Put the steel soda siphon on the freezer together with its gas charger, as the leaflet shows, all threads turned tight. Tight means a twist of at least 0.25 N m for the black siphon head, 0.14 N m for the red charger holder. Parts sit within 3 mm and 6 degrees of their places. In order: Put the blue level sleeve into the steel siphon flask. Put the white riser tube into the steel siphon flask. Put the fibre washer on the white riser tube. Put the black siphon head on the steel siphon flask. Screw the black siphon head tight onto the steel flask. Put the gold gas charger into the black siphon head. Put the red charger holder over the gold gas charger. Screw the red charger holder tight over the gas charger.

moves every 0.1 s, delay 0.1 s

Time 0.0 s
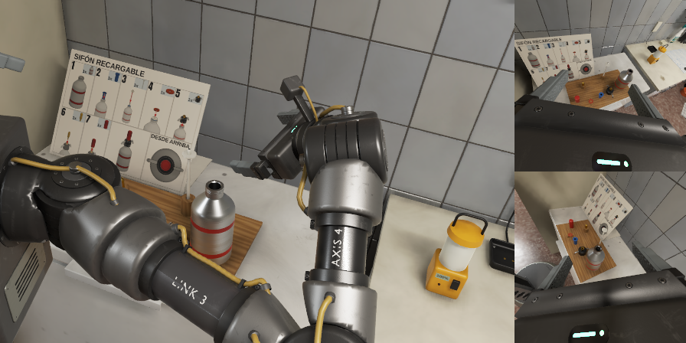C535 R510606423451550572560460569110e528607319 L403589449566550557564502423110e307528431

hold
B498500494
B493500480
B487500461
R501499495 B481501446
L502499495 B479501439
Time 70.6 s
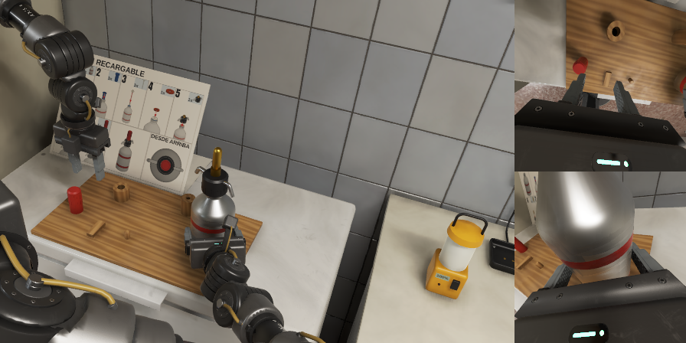C535 R492690458483531594598500518096e533649340 L417677480503600503594498465052e368583507

L480517506498493502500e482513504
L490508503
hold
L500500500500500500500
hold
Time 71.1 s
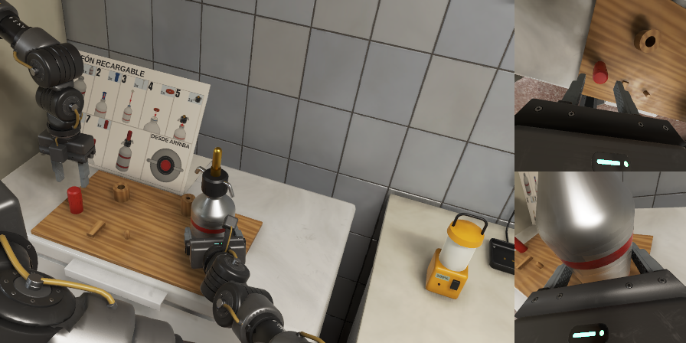C535 R492690458483531594598500518096e533649340 L408684483500600500597500477052e360589509

hold
L500509499
L500518499
L500523500
L501521500500499500500
L500518500
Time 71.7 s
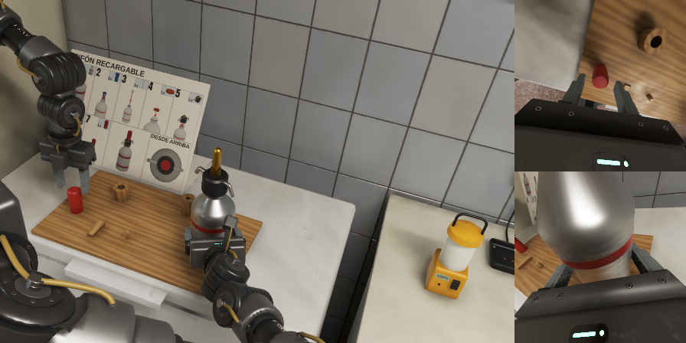C535 R492690458483531594598500518096e533649340 L408690483500600500597500477052e362593510

L500514500
L500509500
L500505500
hold
hold
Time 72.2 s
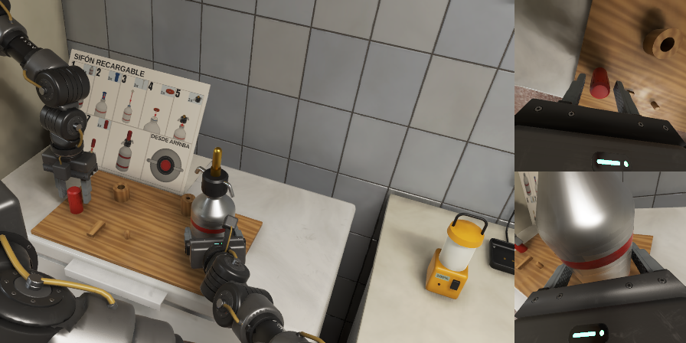C535 R492690458483531594598500518096e533649340 L408697483500600500597500477052e363598510

hold
L500500500500500500470
hold
hold
hold
hold
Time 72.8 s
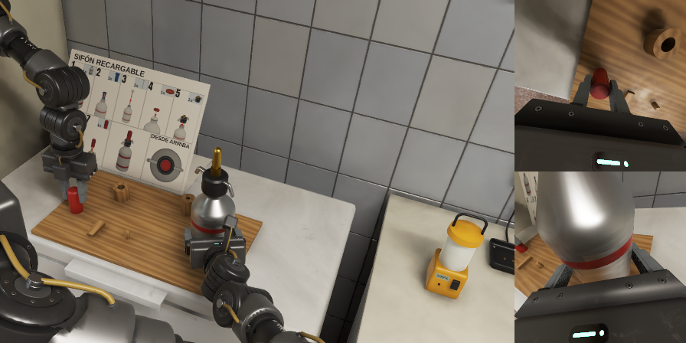C535 R492690458483531594598500518096e533649340 L408697483500600500597500477030e363599510

hold
hold
L500500500500500500490
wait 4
L503486499500497500500
L508471497500492500500e505477497
L519459494500482500500e514468495
L529456491500472500500e524466492
L535454490499466500500
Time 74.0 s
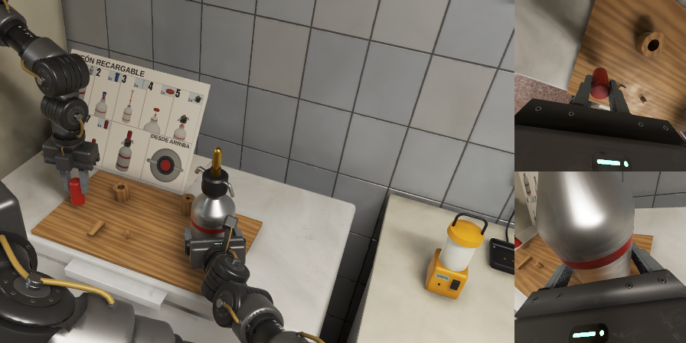C535 R492690458483531594598500518096e533649340 L412687482500600500599500490030e365591509

L536453489499464500500
L535452489499464500500e526460483
L534453489500465501500e527456479
L535453490500464501500e525460478
L536453489500464500500e523466478
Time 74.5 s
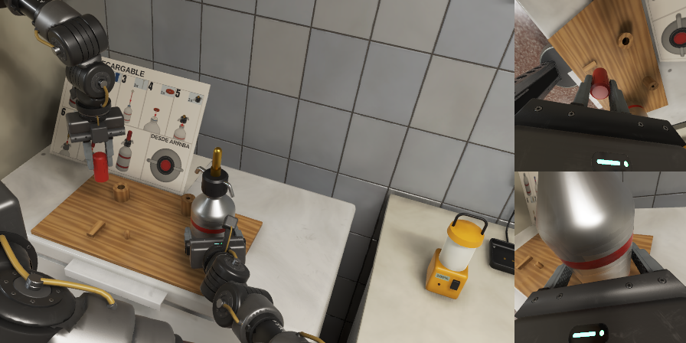C535 R492690458483531594598500518096e533649340 L429663476500600500587500549030e378572502

L535453490500465500500e521463474
L535453490500465500500e521464471
L536454489500464500500e521466469
L537455488500463499500e523469466
L540458488500463499500e527474465
